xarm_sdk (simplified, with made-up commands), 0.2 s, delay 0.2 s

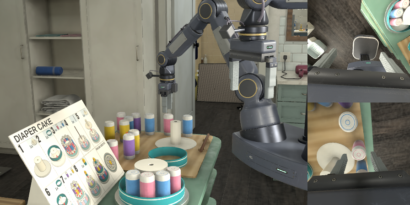R 177 -616 132, 1 0 -100, -77 -64 0, 59. L 416 161 375, 0 0 -100, 0 -100 0, 110. Base. Camera 1102 884 576, -48 -85 -23, -87 50 -2
right.set_servo_cartesian([177.3, -616.5, 132.4, -179.8, -0.4, -49.9])
right.set_gripper_position(455)
left.set_servo_cartesian([415.5, 161.0, 375.5, -180.0, 0.1, 0.0])
left.set_gripper_position(850)
base.move(0.0, 0.0, 0.0)

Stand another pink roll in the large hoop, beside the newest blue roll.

right.set_servo_cartesian([177.4, -615.9, 97.8, -179.8, -0.3, -49.9])
left.set_servo_cartesian([415.5, 160.9, 375.5, -180.0, 0.2, 0.0])
base.move(0.2, 0.2, 0.0)
